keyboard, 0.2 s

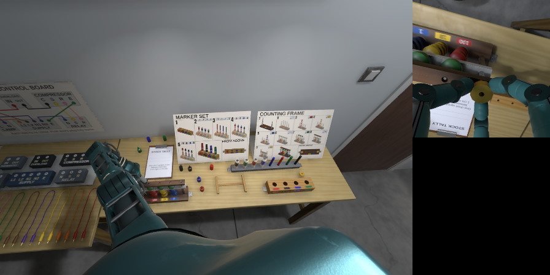R -315 773 340, 1 100 0, -98 1 21, 22, tips 0 -19 151, 17 10 152, -16 9 152. Base. Head -35 52. Camera 1726, 0 79 62, 100 0 0

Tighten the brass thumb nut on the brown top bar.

> z2 thumb 0 -1 1 index 2 1 0 middle -2 1 0
